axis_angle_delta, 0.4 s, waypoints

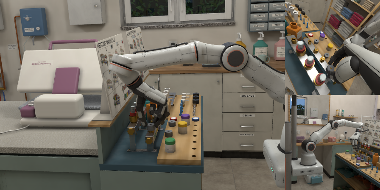R 663 37 974, 12 -9 -99, -89 -45 -6, 25, tips 21 44 176, 34 90 178, 9 91 177, -14 59 80, -31 59 72. Base. Camera 451 1349 1435, 17 -95 -25, -98 -17 -5

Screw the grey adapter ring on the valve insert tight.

position: 0.0 0.0 -0.3; rotation: 0.01 0.16 0.99 2.0; thumb: 0.0 -0.1 0.1; index: 0.0 0.1 0.0; middle: 0.0 0.1 0.0; ring: 0.0 0.0 0.0; little: 0.1 0.0 0.0
base: 0.0 0.0 0.0
